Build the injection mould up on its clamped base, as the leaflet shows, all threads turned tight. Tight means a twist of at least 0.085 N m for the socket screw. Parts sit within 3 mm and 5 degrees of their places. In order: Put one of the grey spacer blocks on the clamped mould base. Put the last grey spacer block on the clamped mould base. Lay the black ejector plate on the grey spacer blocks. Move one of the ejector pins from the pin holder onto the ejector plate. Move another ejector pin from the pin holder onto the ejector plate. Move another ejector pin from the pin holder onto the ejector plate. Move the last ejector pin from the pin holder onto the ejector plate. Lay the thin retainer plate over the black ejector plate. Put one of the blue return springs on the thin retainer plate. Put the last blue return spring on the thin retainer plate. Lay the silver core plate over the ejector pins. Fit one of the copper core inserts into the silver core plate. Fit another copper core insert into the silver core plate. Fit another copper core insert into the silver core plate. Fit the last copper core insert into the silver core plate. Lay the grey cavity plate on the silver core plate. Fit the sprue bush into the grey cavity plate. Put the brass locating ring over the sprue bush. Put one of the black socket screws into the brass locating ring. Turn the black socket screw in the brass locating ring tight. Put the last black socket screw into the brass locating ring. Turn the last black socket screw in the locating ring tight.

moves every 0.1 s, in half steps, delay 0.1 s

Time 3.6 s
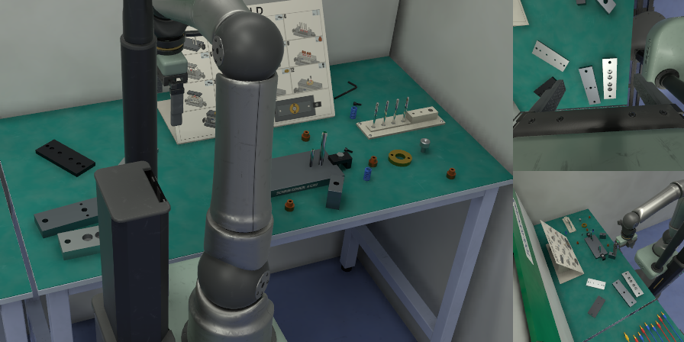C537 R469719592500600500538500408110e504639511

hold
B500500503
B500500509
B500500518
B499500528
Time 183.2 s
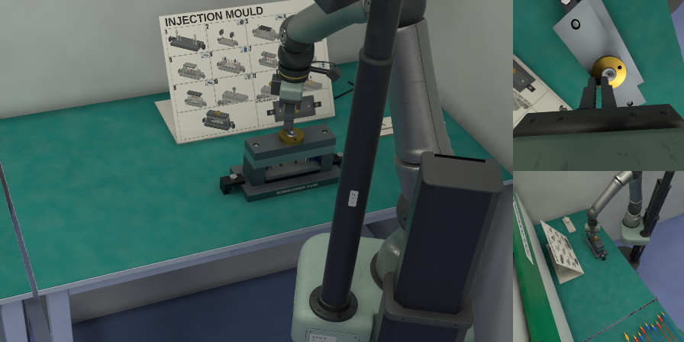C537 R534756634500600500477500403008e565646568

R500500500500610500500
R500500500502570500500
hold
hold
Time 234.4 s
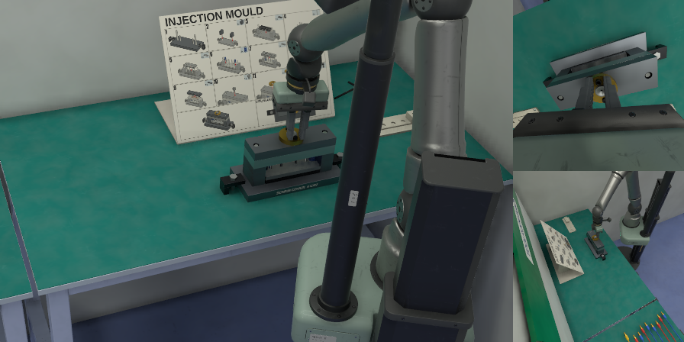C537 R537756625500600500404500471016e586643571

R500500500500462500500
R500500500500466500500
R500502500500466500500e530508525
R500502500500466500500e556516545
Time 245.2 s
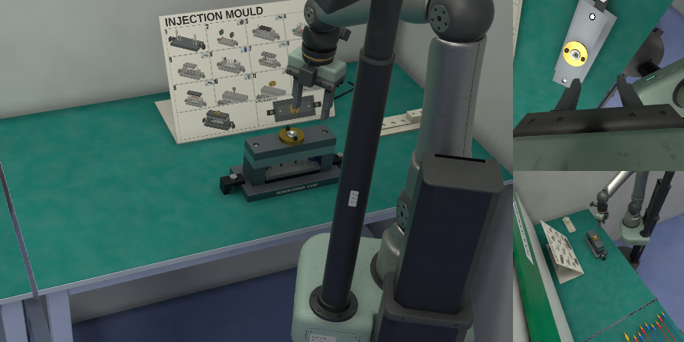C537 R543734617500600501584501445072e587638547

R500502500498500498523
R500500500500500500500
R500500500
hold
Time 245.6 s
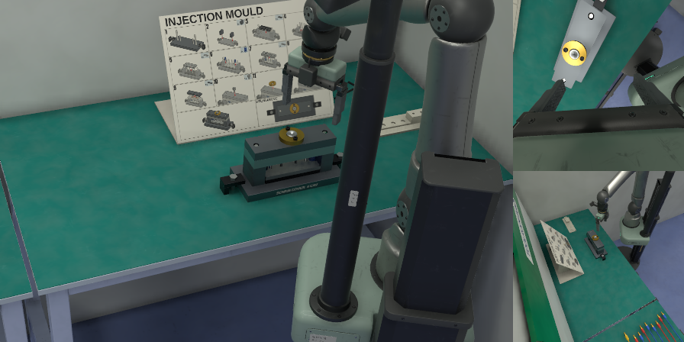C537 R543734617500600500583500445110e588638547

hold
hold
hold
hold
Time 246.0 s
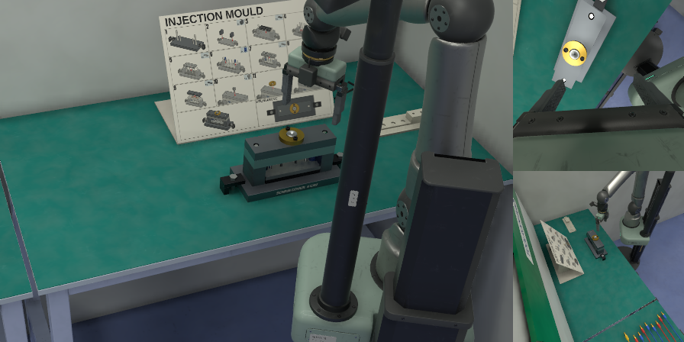C537 R543734617500600500583500445110e587638547

hold
hold
hold
hold
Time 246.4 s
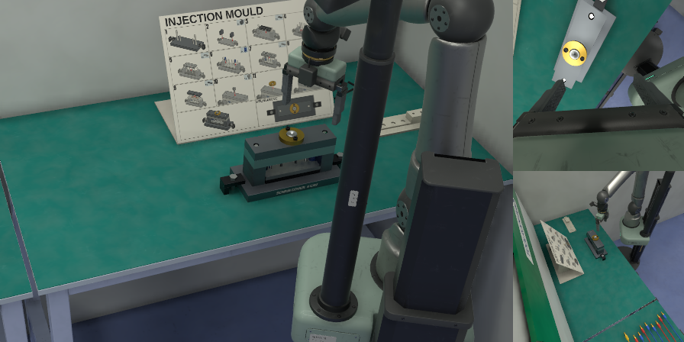C537 R543734617500600500583500445110e587638547

done
